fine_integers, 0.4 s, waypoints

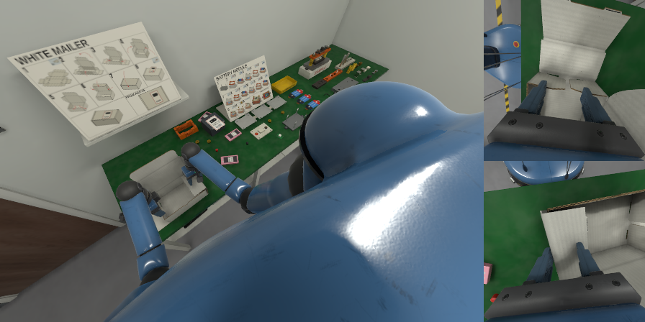R 500 -72 82, -1 20 -98, -2 98 20, 47. L 487 140 81, -1 0 -100, 100 2 -1, 66. Base. Camera 80 -43 852, 40 -32 -86, -63 -77 0
50044,-7173,8184,322,-31199,-3130,4651,48716,13967,8050,-21915,-22421,99,6642,0,0,0

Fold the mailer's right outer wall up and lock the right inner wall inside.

50382,-6751,7807,328,-31402,-1370,4620,48712,14010,7616,-21895,-22396,147,6641,2,3,2
